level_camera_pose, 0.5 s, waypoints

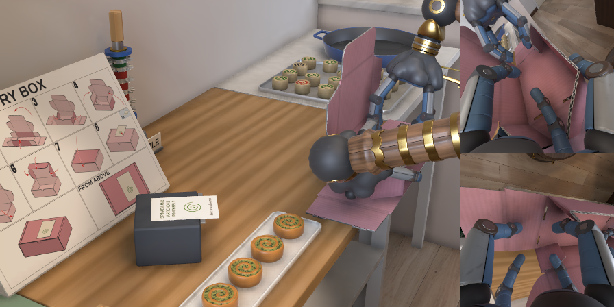R 373 603 1385, -31 94 -16, -85 -35 -39, 88, tips 0 -54 179, 54 0 179, 0 53 178, -55 0 179. L 284 616 1207, 41 46 79, 89 -1 -46, 150, tips 0 94 181, 59 0 179, 4 -76 179, 6 0 168. Base. Camera 647, 0 43 90, 100 1 0
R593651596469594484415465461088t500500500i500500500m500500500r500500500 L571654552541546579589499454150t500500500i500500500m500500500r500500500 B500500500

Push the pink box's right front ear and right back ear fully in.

R597650592483593468410472466091i503501501m501503501 L571655552541544580589500454135t500497501m503507500r491498505
